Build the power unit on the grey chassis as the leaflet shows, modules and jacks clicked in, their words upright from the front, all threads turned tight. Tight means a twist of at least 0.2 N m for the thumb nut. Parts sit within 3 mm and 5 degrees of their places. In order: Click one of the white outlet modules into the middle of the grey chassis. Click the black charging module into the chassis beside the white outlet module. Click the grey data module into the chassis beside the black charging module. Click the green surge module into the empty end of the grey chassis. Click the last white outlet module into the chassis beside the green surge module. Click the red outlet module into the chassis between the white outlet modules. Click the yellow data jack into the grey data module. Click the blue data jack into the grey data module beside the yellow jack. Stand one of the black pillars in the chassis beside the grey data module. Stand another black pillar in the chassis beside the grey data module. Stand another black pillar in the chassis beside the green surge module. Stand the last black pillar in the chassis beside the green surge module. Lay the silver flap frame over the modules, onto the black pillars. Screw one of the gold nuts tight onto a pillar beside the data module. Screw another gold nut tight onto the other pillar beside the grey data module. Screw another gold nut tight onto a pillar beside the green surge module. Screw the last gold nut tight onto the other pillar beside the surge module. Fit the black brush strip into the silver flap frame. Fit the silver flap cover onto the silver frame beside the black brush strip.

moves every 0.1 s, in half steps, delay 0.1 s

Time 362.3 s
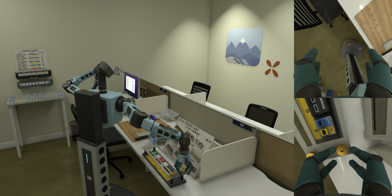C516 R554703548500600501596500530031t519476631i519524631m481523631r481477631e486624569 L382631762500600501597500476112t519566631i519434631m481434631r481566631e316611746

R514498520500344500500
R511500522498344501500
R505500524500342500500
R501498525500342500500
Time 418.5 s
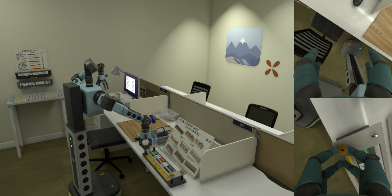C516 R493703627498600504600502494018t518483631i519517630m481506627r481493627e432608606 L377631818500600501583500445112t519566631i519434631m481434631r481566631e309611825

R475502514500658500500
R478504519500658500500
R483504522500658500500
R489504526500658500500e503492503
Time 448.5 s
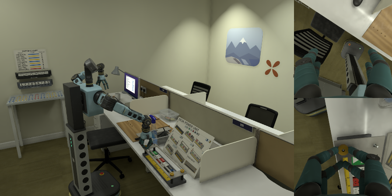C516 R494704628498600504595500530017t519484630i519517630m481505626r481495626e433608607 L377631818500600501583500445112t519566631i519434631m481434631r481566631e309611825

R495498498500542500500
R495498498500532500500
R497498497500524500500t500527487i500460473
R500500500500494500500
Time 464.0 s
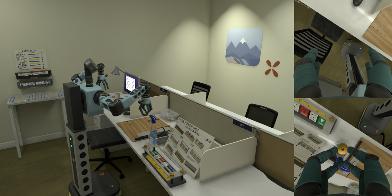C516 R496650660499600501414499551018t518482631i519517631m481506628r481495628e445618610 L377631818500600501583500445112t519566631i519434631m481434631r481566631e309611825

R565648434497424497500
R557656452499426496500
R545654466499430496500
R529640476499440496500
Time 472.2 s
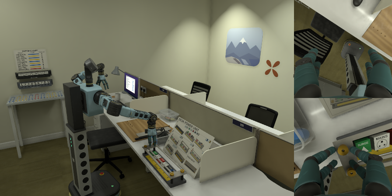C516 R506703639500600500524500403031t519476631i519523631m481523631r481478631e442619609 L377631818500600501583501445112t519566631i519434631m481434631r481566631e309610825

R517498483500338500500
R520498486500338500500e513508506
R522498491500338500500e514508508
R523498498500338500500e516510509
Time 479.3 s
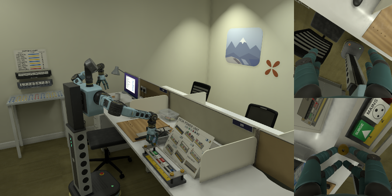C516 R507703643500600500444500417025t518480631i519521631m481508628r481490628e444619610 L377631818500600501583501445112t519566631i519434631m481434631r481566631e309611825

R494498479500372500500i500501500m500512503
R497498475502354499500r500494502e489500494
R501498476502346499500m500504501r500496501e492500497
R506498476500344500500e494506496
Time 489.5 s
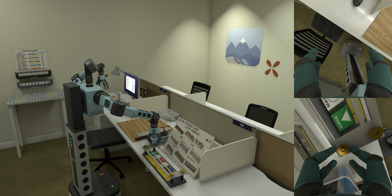C516 R510704645500600499400500498032t518476631i519524631m481523631r481476631e447621612 L377631818500600501583501445112t519566631i519434631m481434631r481566631e309611825

R493498498500464500500
hold
hold
hold
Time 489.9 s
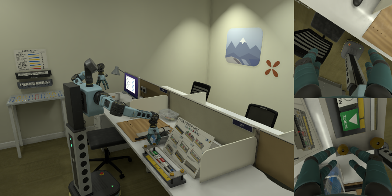C516 R509704645500600499403500476032t518476631i519524631m481523631r481476631e447620611 L377631818500600501583501445112t519566631i519434631m481434631r481566631e309611825

hold
Rt500506500i500494500m500495500r500505500
R498500501500498500500t500512500i500488500m500489500r500512500
hold
Rt500506498i500490497m500490497r500510497
Rt500515492i500474487m500479489r500521489
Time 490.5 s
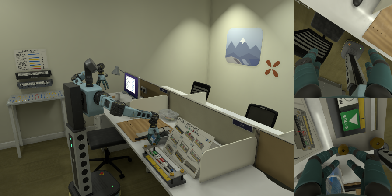C516 R509703645500600499403500475020t518483632i519519632m481515631r481485631e447620611 L377631818500600501583500445112t519566631i519434631m481434631r481566631e309611825

Rt500525485i500461475m500468478r500532478
Rt500526485i500461473m500472479r500528479
Rt500528485i500459473m500473481r500527481
hold
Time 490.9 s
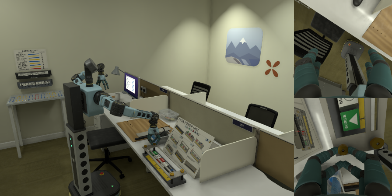C516 R509704645500600499403500475017t518484630i519517631m481505626r481495626e447620611 L377631818500600501583501445112t519566631i519434631m481434631r481566631e309611825

hold
R500498500501508497500
R502498499501520497500
R504498500501538497500
R507498502500556500500
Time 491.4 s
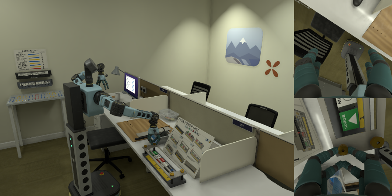C516 R510704645500600499402500480017t518484630i519517631m481504626r481495626e447620611 L377631818500600501583501445112t519566631i519434631m481434631r481566631e309611825

R511498500500576500500
R513498499500592500500
R514498497499604498500
R515498494499608498500
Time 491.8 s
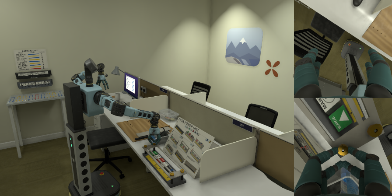C516 R511704645500600499402500520017t518484630i519517631m481504626r481495626e448621612 L377631818500600501583501445112t519566631i519434631m481434631r481566631e309611825

R513498490499610498500
R513498489499610498500
R510498487499610498500
R509498486500610500500
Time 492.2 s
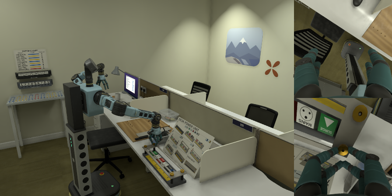C516 R514704643500600499430500571017t518484630i519517631m481504626r481495626e449621613 L377631818500600501583501445112t519566631i519434631m481434631r481566631e309611825

R507498484500610500500
R504498483500610500500e499504496
R502498482499610498500e496504495
R500498483499610498500e493502494
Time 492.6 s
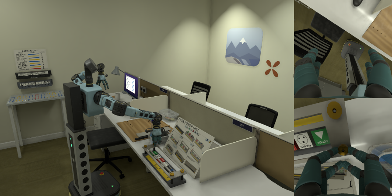C516 R515704641499600500481500598017t518484630i519517631m481504626r481495626e450621613 L377631818500600501583500445112t519566631i519434631m481434631r481566631e309611825

R498498484497602499500e496500495
R496498484498592501500e494500496
R495498487500578500500
R496498489500568500500
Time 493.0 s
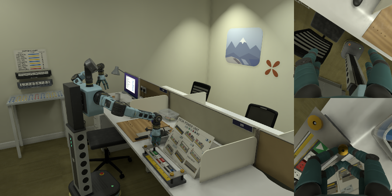C516 R515704639499600500534500594017t518484630i519517631m481504626r481495626e449621612 L377631818500600501583500445112t519566631i519434631m481434631r481566631e309611825

R495498491500560500500
R495498491498556501500
R495498493498554501500
R493498494498554501500
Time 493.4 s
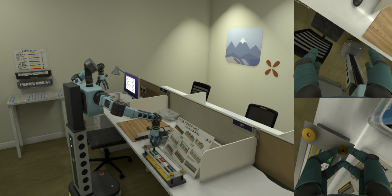C516 R514704637499600500563500578017t518484630i519517631m481504626r481495626e448621612 L377631818500600501583500445112t519566631i519434631m481434631r481566631e309611825

R493498494500554500500
R493498494500552500500
R493498494500544500500
R494498496500532500500
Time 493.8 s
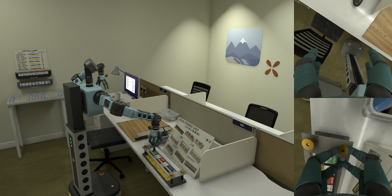C516 R513704636500600501582500557017t518484630i519516631m481504626r481495626e447620611 L377631818500600501583500445112t519566631i519434631m481434631r481566631e309611825

R497498497500524500500
R497498497500520500500
R497498497498518501500
R497500499500500500500
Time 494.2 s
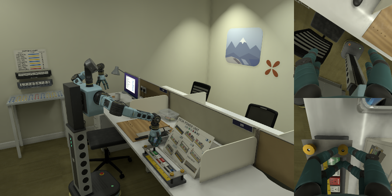C516 R512704636500600501589500545017t518484630i519517631m481504626r481495626e446620611 L377631818500600501583500445112t519566631i519434631m481434631r481566631e309611825

R500500500
hold
Rt501527486i500459472
hold
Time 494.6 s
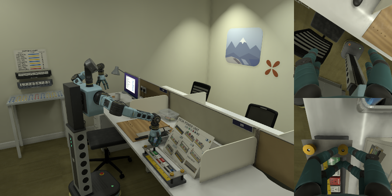C516 R512704636500600501589500546017t518484630i519517631m481504626r481495626e446620611 L377631818500600501583500445112t519566631i519434631m481434631r481566631e309611825

hold
R497498499500508500500
R495498498500524500500
R492498497500538500500
R490498495500546500500
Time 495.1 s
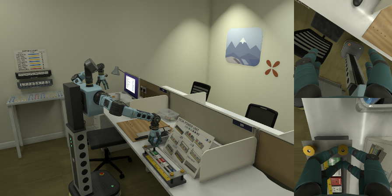C516 R512704636500600501591499541017t519484630i519516631m481504626r481495626e446620611 L377631818500600501583500445112t519566631i519434631m481434631r481566631e309611825

R490498497500540500500
hold
hold
hold
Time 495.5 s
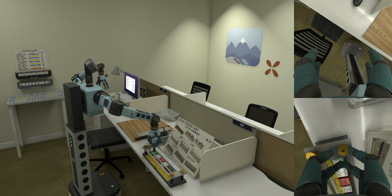C516 R511704636501600501597499522017t519484630i519517631m481504626r481495626e445619610 L377631818500600501583501445112t519566631i519434631m481434631r481566631e309611825

R497498499
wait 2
R497498499501506502500
R495498498501516502500
R495498498500524500500
R494498496500528500500
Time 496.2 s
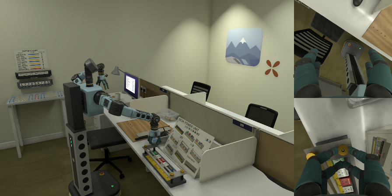C516 R511704636500600501598500519017t519484630i519517631m481504626r481495626e445619610 L377631818500600501583501445112t519566631i519434631m481434631r481566631e309611825

R495498498500524500500
hold
hold
hold
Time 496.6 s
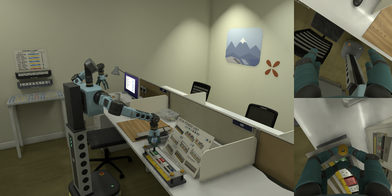C516 R511704636501600501600499507017t519484630i519517631m481504626r481495626e444619610 L377631818500600501583500445112t519566631i519434631m481434631r481566631e309611825

hold
R497498497498504501500
R495498498498516501500
R492498497500528500500
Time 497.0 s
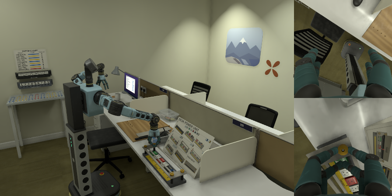C516 R511704636501600501600499505017t519484630i519517631m481504626r481495626e444619610 L377631818500600501583500445112t519566631i519434631m481434631r481566631e309611825

R492498497500536500500
R490498497500540500500
R492498497501530502500
hold
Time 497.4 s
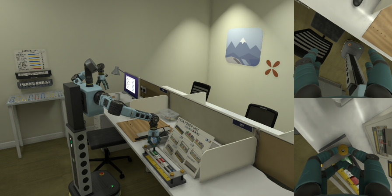C516 R510704636501600500599499488017t519484630i519517631m481504626r481495626e444618610 L377631818500600501583501445112t519566631i519434631m481434631r481566631e309611825

hold
R497498497500504500500
hold
hold
hold
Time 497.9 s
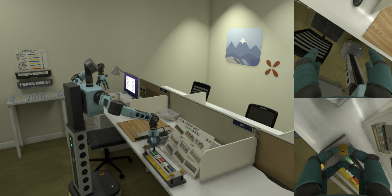C516 R509704636501600501599499483017t518484630i519517631m481504626r481495626e443618610 L377631818500600501583500445112t519566631i519434631m481434631r481566631e309611825

R495498498500512500500
R495498498500518500500
R494498496500518500500
Rt500527487i501459471
hold
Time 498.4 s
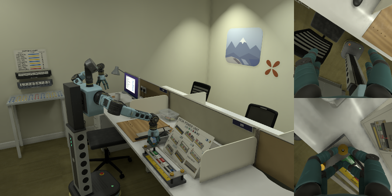C516 R509704636501600501597499477017t518484630i519517631m481504626r481495626e443618609 L377631818500600501583500445112t519566631i519434631m481434631r481566631e309611825

R497498497501504502500
hold
hold
R495498498500512500500
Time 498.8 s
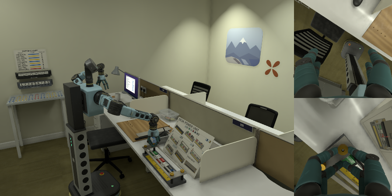C516 R509704636500600501597500475017t518484630i519517631m481504626r481495626e443618609 L377631818500600501583500445112t519566631i519434631m481434631r481566631e309611825

R493500498500522500500
R493500498500522500500
hold
hold
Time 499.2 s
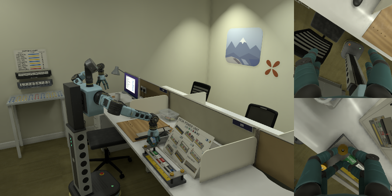C516 R509704636501600501595500468017t517484630i519517631m481504626r481495626e443618609 L377631818500600501583500445112t519566631i519434631m481434631r481566631e309611825

hold
hold
R497498499500500500500
hold
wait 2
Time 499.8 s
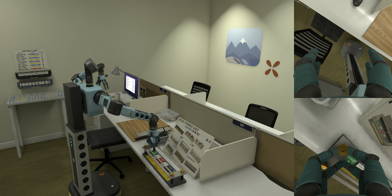C516 R509704636501600501594500466017t517484630i519517631m481504626r481495626e443618609 L377631818500600501583501445112t519566631i519434631m481434631r481566631e309611825

R497498499500500500500
hold
Rm500474481r500526481
Rm500475481r500525481
Rt501526487i500460472m500477482r500524482
Rt501513495i500478490m500490493r500511493
Rt500499500i500501500m500504500r500496500
Rt500498500i500502500m500506500r500494500
Rt500496500i500504500m500508501r500492501
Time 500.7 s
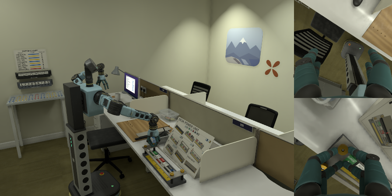C516 R509704636501600501594500467020t517482631i519518631m481507626r481493626e443618609 L377631818500600501583501445112t519566631i519434631m481434631r481566631e309611825

Rt501492500i500507500m500514503r500486503
Ri500507500m500514504r500486504
Rt501496500i500504500m500512503r500488503
Rm500508502r500493502
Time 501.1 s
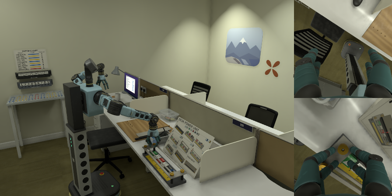C516 R509704636500600501594500466034t518475631i519525631m481520629r481480629e443618609 L377631818500600501583501445112t519566631i519434631m481434631r481566631e309611825

Rr500496501
Rm500502501
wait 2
R495480498500504500500i500499500m500501500
R489462494t500505499i500491498m500492498r500508498
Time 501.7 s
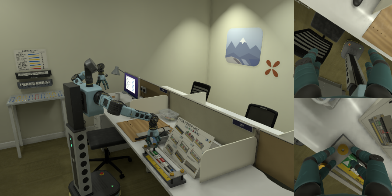C516 R509704636500600501594500466035t518475631i519525631m481526631r481475631e443618609 L377631818500600501583501445112t519566631i519434631m481434631r481566631e309611825

R465448481t500512496i500480493m500481494r500519494
R439450470498502501500t500519494i500471488m500471489r500529489
R418466461t500497502i500506502m500505502r500495502
R413484459t500490504
